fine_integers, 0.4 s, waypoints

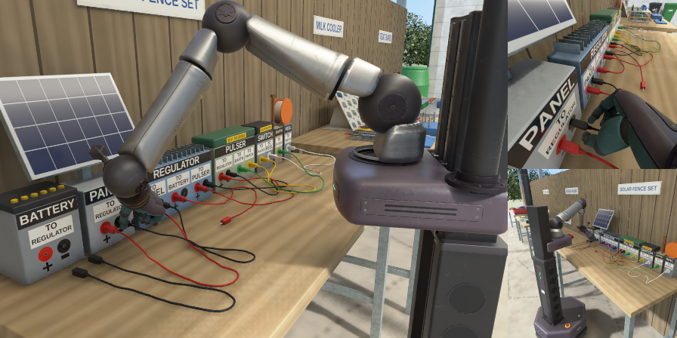R 613 25 58, 54 -19 -82, -34 -94 0, 7, tips 15 31 124, 15 62 126, 6 44 73, -10 41 63, -22 40 57. Base. Camera 173 799 425, 18 -94 -27, -98 -19 0
61335,2456,5793,28585,-5015,9038,688,1495,3118,12422,1539,6224,12554,649,4388,7304,-1000,4134,6325,-2161,4040,5718,0,0,0

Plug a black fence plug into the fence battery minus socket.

59730,3177,6750,28630,-4879,9033,1524,1515,2609,12439,1526,6833,12543,637,4395,7413,-998,4125,6565,-2167,3938,5887,-13,-2,4
